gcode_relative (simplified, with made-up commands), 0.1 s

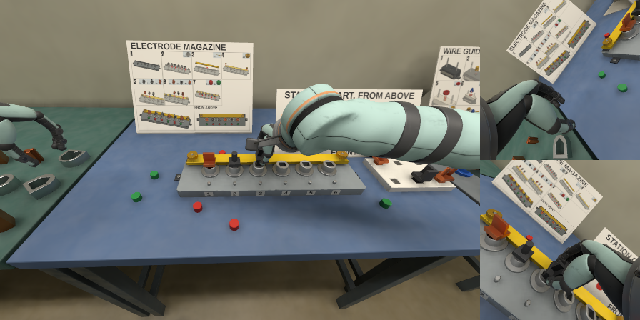R 614 -79 80, 15 15 -98, 99 0 15, 23, tips 13 20 105, 17 56 105, 3 55 105. L 563 342 137, 0 0 -100, -98 21 0, 35, tips 13 -15 105, 17 -63 106, 4 -63 105. Base. Head -3 18. Camera 293 -4 342, 76 -5 -65, -5 -100 2

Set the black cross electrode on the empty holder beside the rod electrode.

T1 G91 G1 X-0.4 Y-0.6 Z-0.6 A-0.5 B0.5 C0.0 S7.6
